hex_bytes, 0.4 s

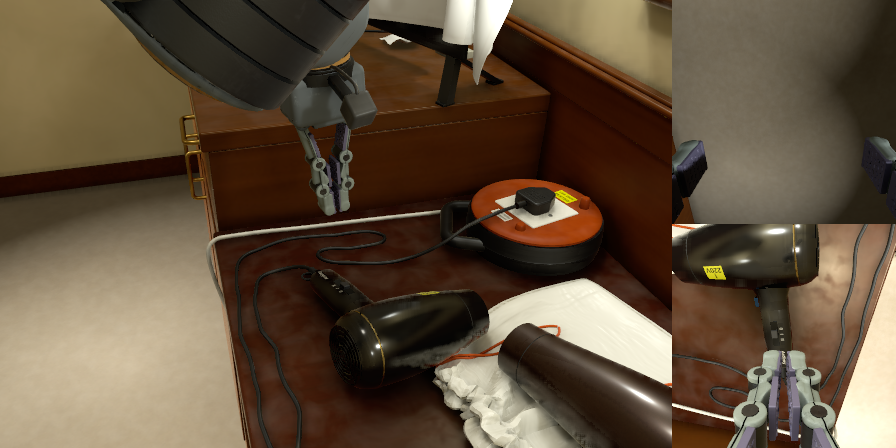R -8 350 609, 8 100 0, -91 7 -40, 4. L -777 333 527, 0 100 0, -97 0 -25, 106. Camera 1308, -1 54 84, 100 1 0

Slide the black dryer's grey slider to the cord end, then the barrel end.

74A7C89D587284871BFEC8048017FE800800800000
